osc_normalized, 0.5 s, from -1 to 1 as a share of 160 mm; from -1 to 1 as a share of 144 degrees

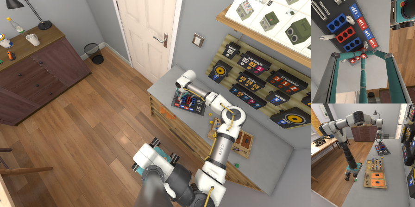R 560 181 76, -2 2 -100, -74 68 3, 12, tips 0 -12 199, 11 6 199, -11 6 199. Base. Camera 49 35 1047, 31 26 -92, 63 -77 0

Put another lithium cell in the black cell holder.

[0.000, -0.002, -0.022, 0.000, 0.000, 0.000, 1.00, 0.000, 0.000, 0.000, 0.000, 0.000, 0.000, 0.000, 0.000, 0.000, 0.000, 0.000, 0.000]
